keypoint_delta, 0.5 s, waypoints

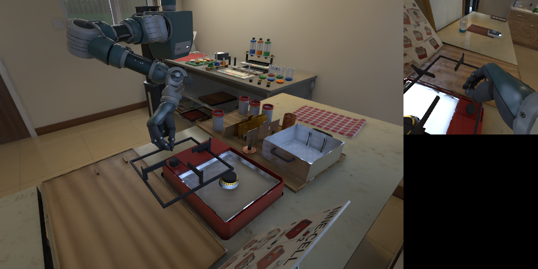R -113 363 559, 27 89 -37, -80 -1 -60, 0, tips 15 39 124, 25 53 125, 7 53 125, -10 43 55, -22 42 51. Base. Camera 1277, -1 50 86, 100 2 0

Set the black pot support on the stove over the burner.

R636523514508496497508496496t506539478i494482491m498481488r500499501l500500500
